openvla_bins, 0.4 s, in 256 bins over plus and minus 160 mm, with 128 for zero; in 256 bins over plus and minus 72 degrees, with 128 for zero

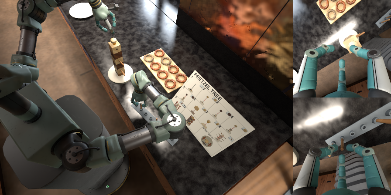R -37 32 992, -1 50 87, -28 83 -48, 26, tips 0 -21 147, 18 11 146, -18 10 147. L -208 -396 927, 26 42 87, 45 75 -49, 45, tips 0 31 147, 26 -15 146, -26 -15 147. Base. Camera 1888, 1 -50 -87

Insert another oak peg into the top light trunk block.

128 133 137 128 128 128 46 128 128 128 128 128 128 128 128 128 128 128 128 128 128 128 81 128 128 128 128 128 128 128 128 128 128 128 128
